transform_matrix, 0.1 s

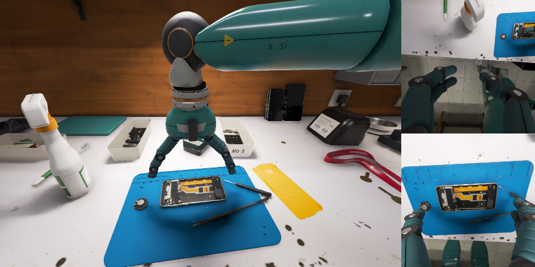R 444 13 823, 0 0 -100, 12 -99 0, 126, tips 0 -85 140, 12 84 141, -12 84 141. L 329 301 1034, 0 0 -100, 1 -100 0, 40, tips 0 29 145, 12 -28 146, -12 -28 146. Base. Head -1 29. Camera 199 -1 1047, 88 -1 -48, -1 -100 0
right matrix: 0.993 0.116 0.004 0.444 0.116 -0.993 -0.004 0.013 0.003 0.005 -1.000 0.823; gripper: 0.126; thumb: 0.000 -0.085 0.140; index: 0.012 0.084 0.141; middle: -0.012 0.084 0.141
left matrix: 1.000 0.009 -0.001 0.329 0.009 -1.000 -0.004 0.301 -0.001 0.004 -1.000 1.034; gripper: 0.040; thumb: 0.000 0.029 0.145; index: 0.012 -0.028 0.146; middle: -0.012 -0.028 0.146
base: 0.000 0.000 0.000
head: -0.010 0.498

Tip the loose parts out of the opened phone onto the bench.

right matrix: 0.993 0.115 0.004 0.445 0.115 -0.993 -0.004 0.014 0.004 0.005 -1.000 0.807; thumb: 0.000 -0.086 0.139; index: 0.012 0.085 0.140; middle: -0.012 0.085 0.140
left index: 0.012 -0.027 0.146
head: -0.010 0.495
